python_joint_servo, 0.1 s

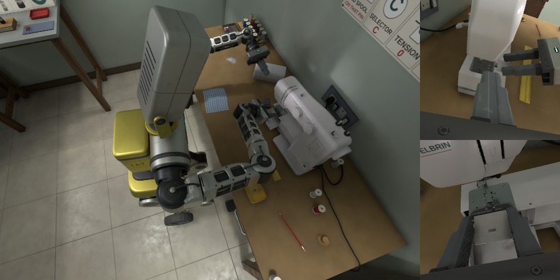R joints 83 -6 -104 84 20 -72 -83, 531 154 110, 85 23 -47, 26 -97 0, 41. L joints 49 61 -34 72 -48 76 -73, 529 316 204, 32 -88 -34, -94 -34 0, 0. Torso joints 317. Base. Camera 130 -361 923, 8 44 -89, 99 -16 1
right.servo_j([1.454, -0.101, -1.821, 1.470, 0.350, -1.249, -1.452])
right.gripper.move(0.041)
left.servo_j([0.849, 1.061, -0.595, 1.248, -0.830, 1.327, -1.276])
left.gripper.move(0.000)
torso.move(0.317)
base.move(0.000, 0.000, 0.000)

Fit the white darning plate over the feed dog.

right.servo_j([1.461, -0.108, -1.837, 1.500, 0.353, -1.277, -1.425])
right.gripper.move(0.035)
left.servo_j([0.847, 1.061, -0.595, 1.248, -0.829, 1.326, -1.278])
torso.move(0.318)
base.move(0.010, 0.000, -0.003)
